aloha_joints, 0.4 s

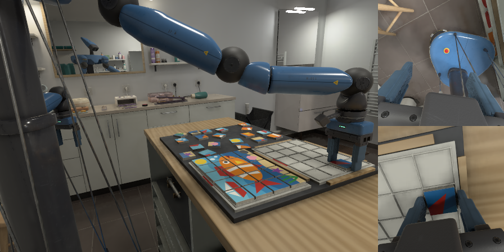R joints 86 54 32 0 -85 -32, 126 -844 897, 0 0 -100, -81 -59 0, 56. L joints 1 -32 140 0 -109 -1, 235 217 881, 0 0 -100, 0 -100 0, 94. Torso joints 702. Base. Camera -527 -567 1172, 94 25 -25, 25 -97 -6
[0.015, -0.550, 2.447, 0.004, -1.897, -0.015, 1.00, 1.499, 0.942, 0.551, 0.002, -1.490, -0.555, 0.59, 0.702, 0.000, 0.000, 0.000]

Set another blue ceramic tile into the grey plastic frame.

[0.016, -0.549, 2.446, 0.004, -1.898, -0.016, 1.00, 1.485, 0.893, 0.703, 0.001, -1.591, -0.597, 0.59, 0.702, 0.000, 0.000, 0.000]
